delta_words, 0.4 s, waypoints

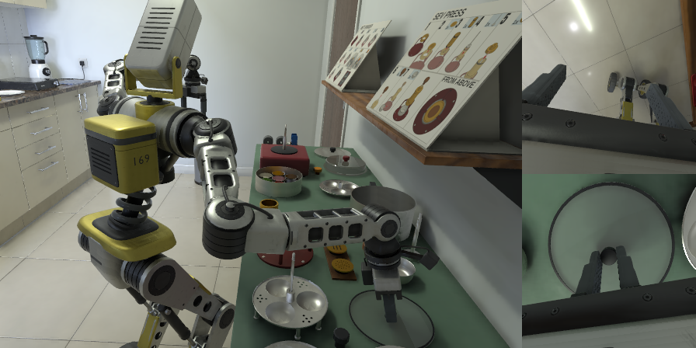R 290 515 576, 25 97 -5, -23 1 -97, 21. L -274 299 1470, 0 100 0, 77 0 -63, 110. Base. Camera 534, 1 36 93, 100 -4 0

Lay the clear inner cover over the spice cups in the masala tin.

R left 2 up 21 away 2 ccw 1 close 5
